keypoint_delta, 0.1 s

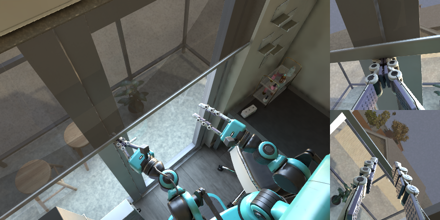R 127 728 426, -78 1 63, 47 -65 60, 32. L -197 780 347, -79 1 62, 62 0 79, 0. Camera 2088, -1 86 51, 100 1 0

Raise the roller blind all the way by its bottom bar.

R460529494509502515509496507 L500440501503500504497499496
